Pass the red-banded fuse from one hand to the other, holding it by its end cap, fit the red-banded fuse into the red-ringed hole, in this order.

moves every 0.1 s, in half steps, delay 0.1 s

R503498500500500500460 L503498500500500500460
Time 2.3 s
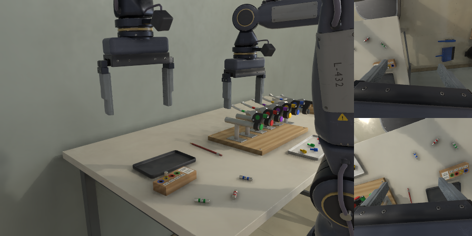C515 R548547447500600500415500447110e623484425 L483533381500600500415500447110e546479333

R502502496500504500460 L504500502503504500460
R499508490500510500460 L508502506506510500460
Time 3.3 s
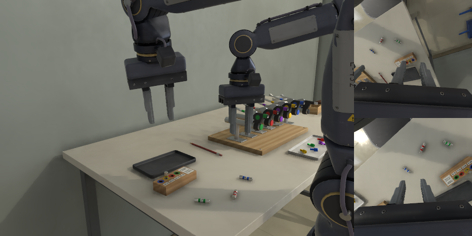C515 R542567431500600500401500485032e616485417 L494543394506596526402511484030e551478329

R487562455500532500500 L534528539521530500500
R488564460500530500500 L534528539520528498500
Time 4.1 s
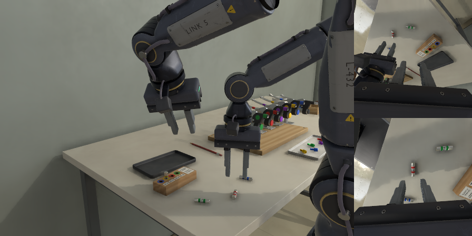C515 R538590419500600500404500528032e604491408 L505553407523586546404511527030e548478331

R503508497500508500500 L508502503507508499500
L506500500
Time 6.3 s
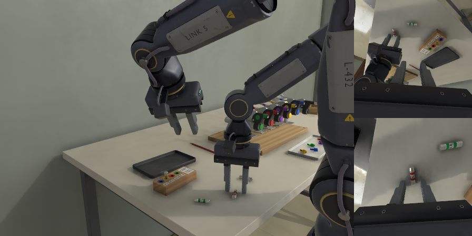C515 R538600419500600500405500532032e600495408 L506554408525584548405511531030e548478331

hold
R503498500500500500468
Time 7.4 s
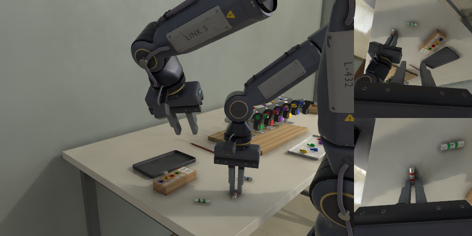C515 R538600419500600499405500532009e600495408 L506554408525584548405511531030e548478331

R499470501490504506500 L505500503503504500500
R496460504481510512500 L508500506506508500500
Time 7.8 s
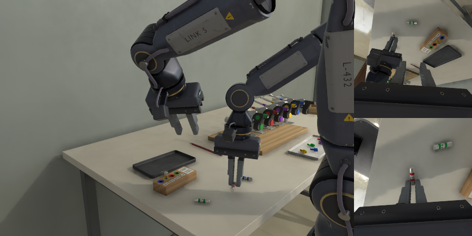C515 R536592420492599488407497538009e606491415 L507554409527582550407509536030e547479332

R478446514469514517500 L523510525510516499500
R475448517469514517500 L524512530511516501500
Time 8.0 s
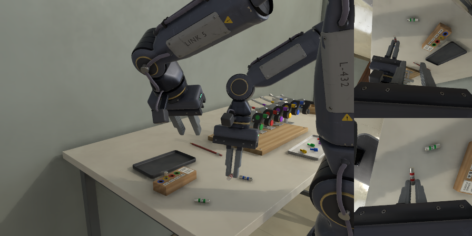C515 R535588421487597480409497542009e607491418 L509555411530581551409509540030e547479333

R473452518469514517500 L525512528511516501500
R469452519468514518500 L525512528513516499500
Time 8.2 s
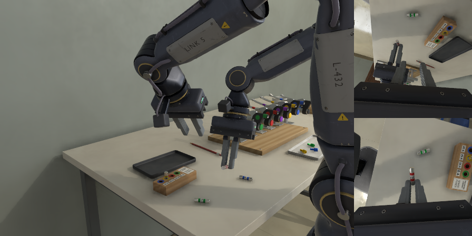C515 R531582423479592468412496548009e611491427 L512557415534578553412506547030e544479335

R469458519468514518500 L524514527513516499500
R471462518468514518500 L520514522511516501500
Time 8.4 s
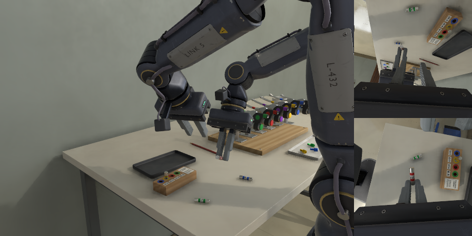C515 R527577426471586458415497553009e612492432 L514559418537576554415504553030e542479337

R476470516469514517500 L516512518511514501500
R482478513474512515500 L512510513510512499500
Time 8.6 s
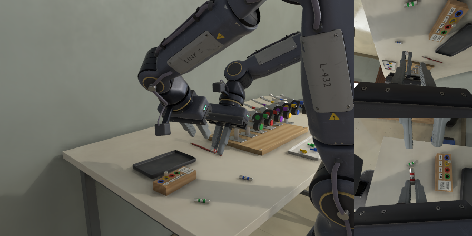C515 R524574427464579451418498557009e614493437 L516560420540573555418502557030e540480339

R488486508479510513500 L509506508507510499500
R493490504485506508500 L507502505506508500500
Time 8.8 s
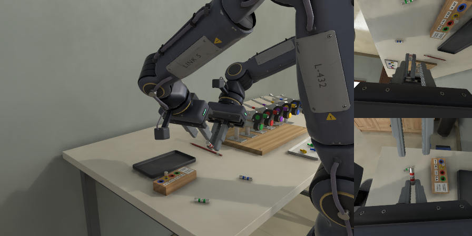C515 R523572429458573446420499560009e615495441 L516561421543572555420501560030e539480340

R499494501
R501496501499502501500 L503500500
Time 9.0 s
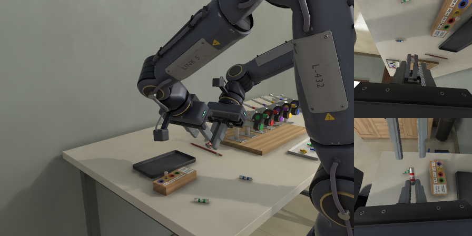C515 R522572429457571444421500561009e615495442 L517561422543571555421500562030e539480340

hold
hold
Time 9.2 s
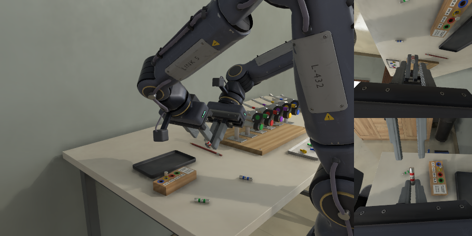C515 R522572429456571444421500562009e616495442 L517561422543571555421500562030e539480340

L509510508501500499500
L515518514
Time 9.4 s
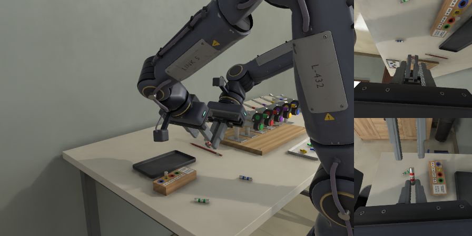C515 R522572429456571445421500562009e616495442 L517562422544571556421500562030e538480341

L517522517501500499500
L516518515501500499500
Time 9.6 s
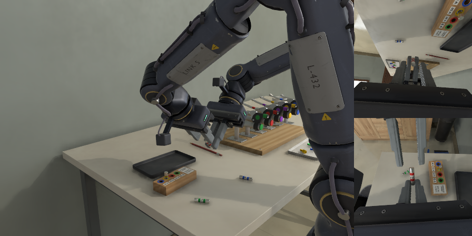C515 R522572429456571445421500562009e616495442 L519565424544570556421500562030e537481342

L511510509
hold
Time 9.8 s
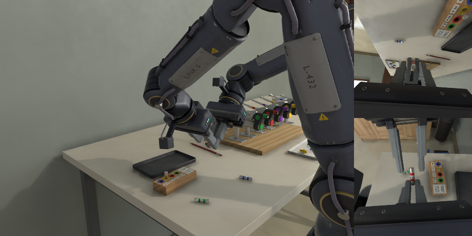C515 R522572429456571445421500562009e615495442 L520566425545570556422500562030e536481343

hold
L501498499500500500470
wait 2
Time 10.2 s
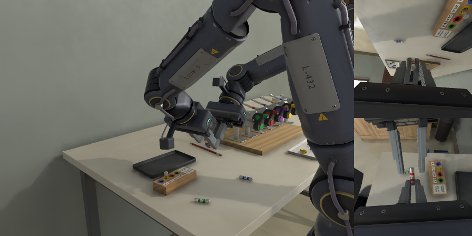C515 R522572429456571445421500562009e615495442 L520566425545570556422500562030e536481343

hold
hold
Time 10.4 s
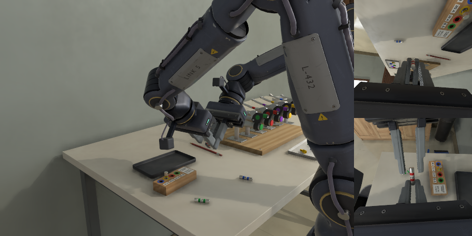C515 R522572429456571444421500562009e616495442 L520566425545570556422500562011e536481343

L504498499
hold
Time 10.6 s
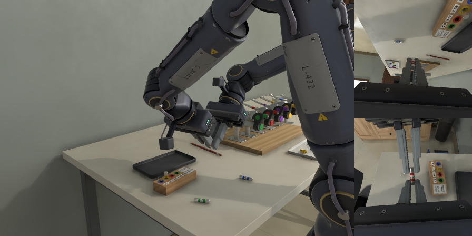C515 R522572429456571444421500562009e616495442 L520566425544570556421500562009e536481343

hold
R501500499500500500523
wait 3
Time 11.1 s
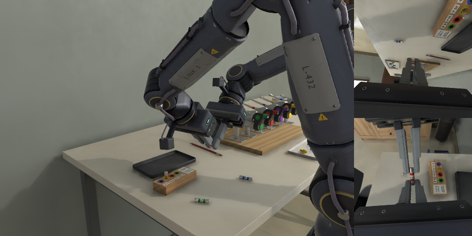C515 R522572429456571444421500562014e615495442 L520566425544570556421500562009e536481343

hold
hold
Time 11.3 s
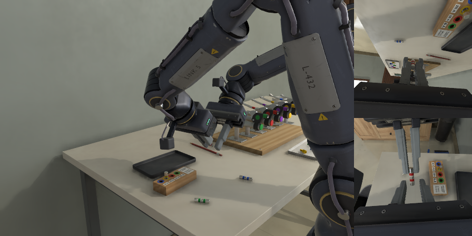C515 R522572429456571444421500562032e615495442 L520566425545570556422500562009e536481343

R513482512
R530454534
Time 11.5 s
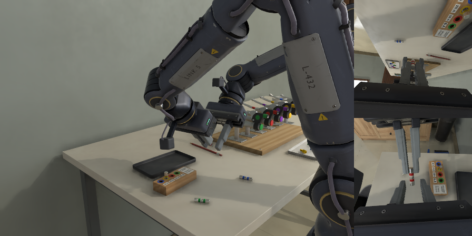C515 R523571430456571444421500562032e616495442 L520566425545570556422500562009e536481343

R544434549 L500496500497500503500
R544432549 L496494498493502507500
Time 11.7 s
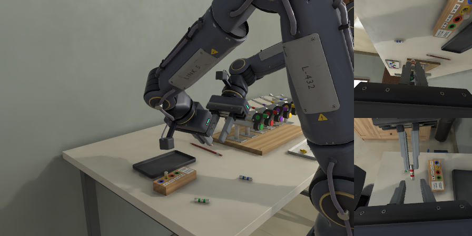C515 R527564435456571445421500562032e621492442 L520566425544570556422500562009e536481343

R533450537 L485496498487502512500
R516478518 L470500502479502519500
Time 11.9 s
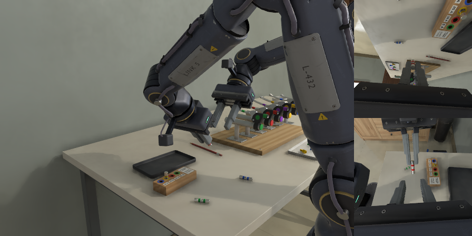C515 R531558439456571445421500562032e625491443 L518566425542574552422500563009e536481343

L458506507475502523500
L452512513473502524500
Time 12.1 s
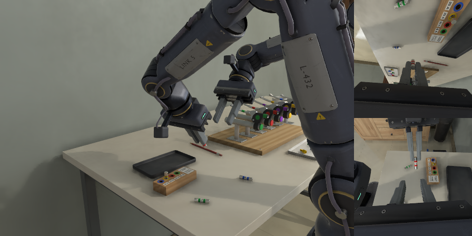C515 R531558440456571444421500562032e625491443 L514566426536582544423500563009e535481346

R503498497 L451520517473502524500
L451526520473502524500
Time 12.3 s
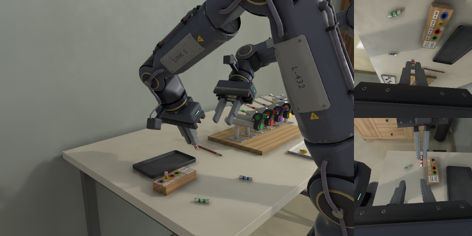C515 R531558440456571444421500562032e625491443 L508568428530589536423500564009e533482350

L453530520473502524500
L459532517476502524500
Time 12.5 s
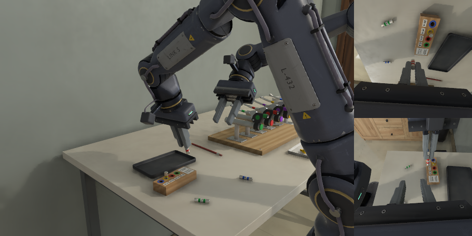C515 R531558440456571444421500562032e625491443 L503572430522594526424500565009e531484356

L465536515474502525500
L472538514473502524500
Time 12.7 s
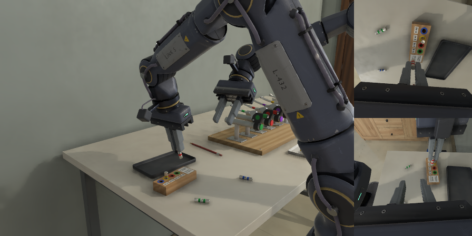C515 R531558440456571444421500562032e625491443 L499576432514598517424499565009e530485362

L480536510475502523500
L487532506479502519500
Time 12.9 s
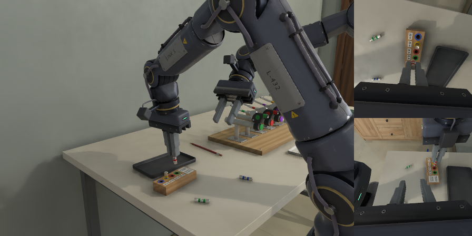C515 R531558440456571444421500562032e625491443 L497579433508599510425500566009e529486365

L494524502485502513500
L500516500493500507500
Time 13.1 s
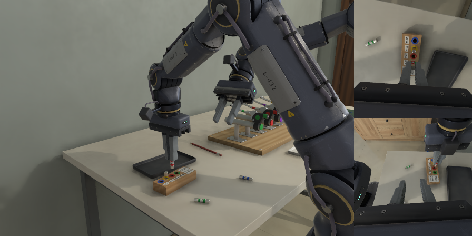C515 R531558440456571444421500562032e625491443 L495583433501600501425500567009e529488372

L501508499498500504500
hold
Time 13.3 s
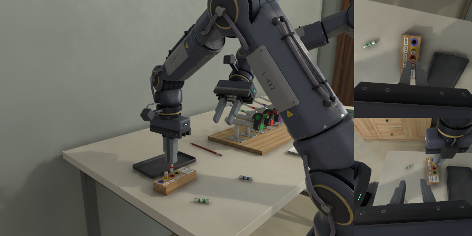C515 R531558440456571444421500562032e625491443 L495584433500600500425500566009e529488373

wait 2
L501500499
L503504497497498500500
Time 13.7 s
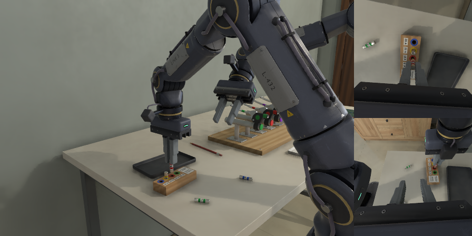C515 R531558440456571444421500562032e625491443 L495584433499600500425499567009e529488373

L503508497
L501510499
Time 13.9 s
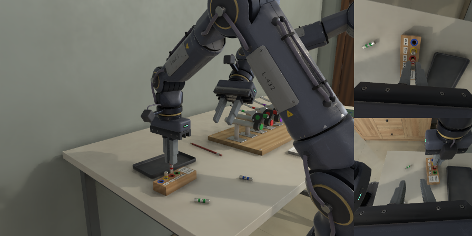C515 R531558440456571444421500562032e625491443 L495585433500600499425500566009e529488374

L501508499
L501508499
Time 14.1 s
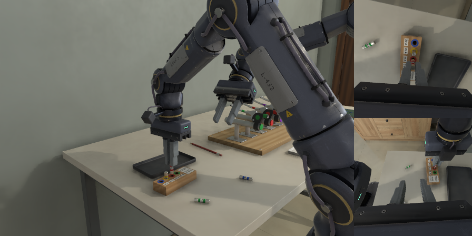C515 R531558440456571444421500562032e625491443 L495586433500600499425500566009e529489374

L501508499
L501510499
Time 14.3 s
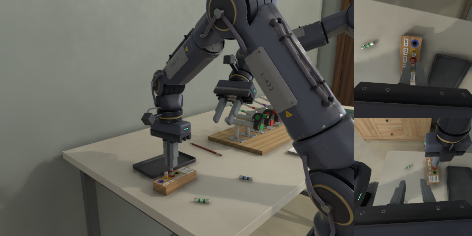C515 R531558440456571444421500562032e625491443 L495587433500600499425500566009e529489375

L501508499
L501508499
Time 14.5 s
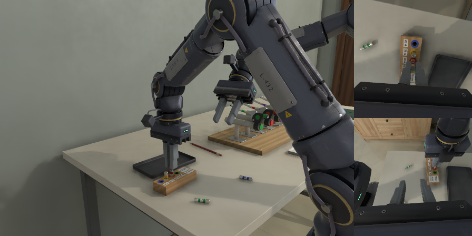C515 R531558440456571444421500562032e625491443 L495588433500600499425500566009e529489375

L501508499
L501510499
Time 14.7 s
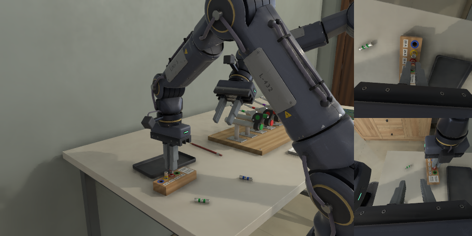C515 R531558440456571444421500562032e625491443 L495589433500600499425500566009e528490375

L503510500
L503508500
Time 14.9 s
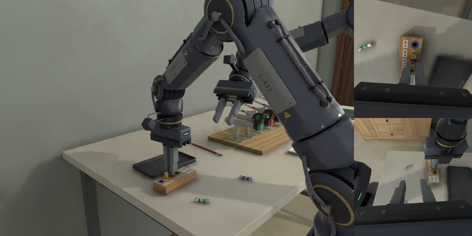C515 R531558440456571444421500562032e625491443 L495591433500600499425500566009e528490376

L501506499
hold
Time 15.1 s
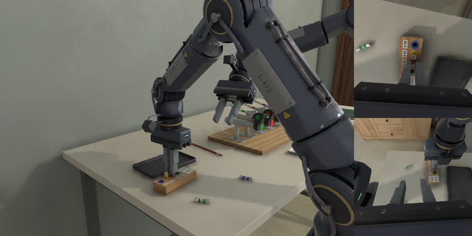C515 R531558440456571444421500562032e625491443 L495592433500600499425500566009e528490376

hold
L501498499
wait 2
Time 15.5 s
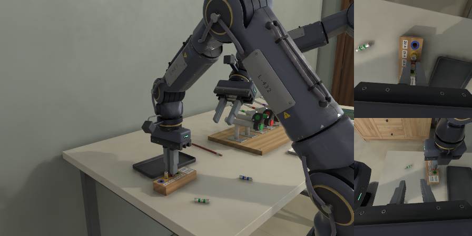C515 R531558440456571444421500562032e625491443 L495592433500600499425500566009e528490376

hold
L503498500500500500521
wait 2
L501498499
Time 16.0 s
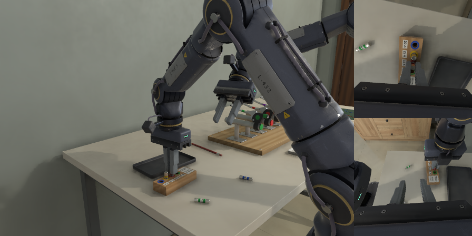C515 R531558440456571444421500562032e625491443 L495592433500600499425500566012e528490376

hold
hold
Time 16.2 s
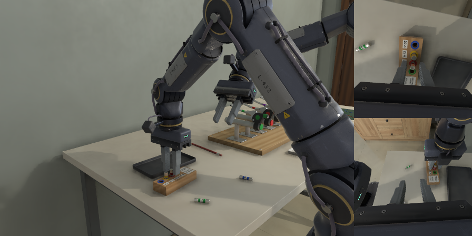C515 R531558440456571444421500562032e625491443 L495592433500600499425500566030e528490376

L501494499
L501482499
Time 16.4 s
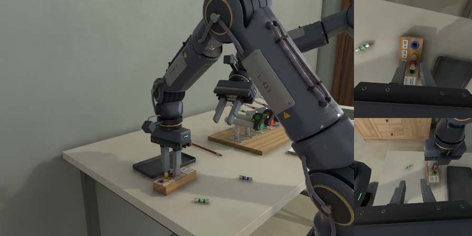C515 R531558440456571444421500562032e625491443 L495591433500600499425500566030e528490376

L501462499
L503434500
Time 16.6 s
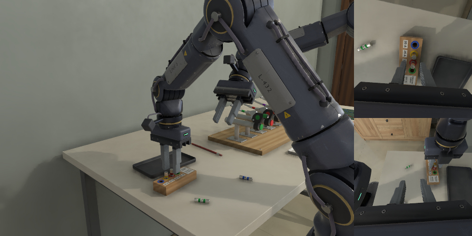C515 R531558440456571444421500562032e625491443 L495588433500600499425500566030e529489375

L503414500
L503408500
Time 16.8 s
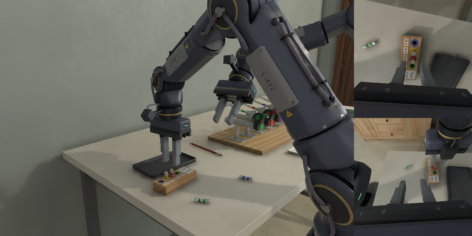C515 R531558440456571444421500562032e625491443 L495582433500600499425500566030e529488373

L503424497
L501450499
